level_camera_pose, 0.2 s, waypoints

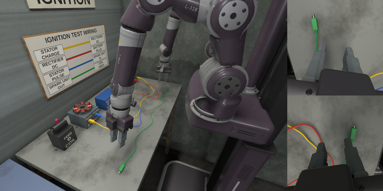R 139 447 935, 2 98 21, 99 0 -11, 33. L -96 446 385, -12 98 -16, -78 0 63, 33. Base. Camera 535, 1 53 85, 100 -1 0
R535612484502598521599500489033 L476611346488598484422500563033 B500500500

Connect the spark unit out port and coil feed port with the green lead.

R539612480506597523597500474036 L480611342489597480414500551036
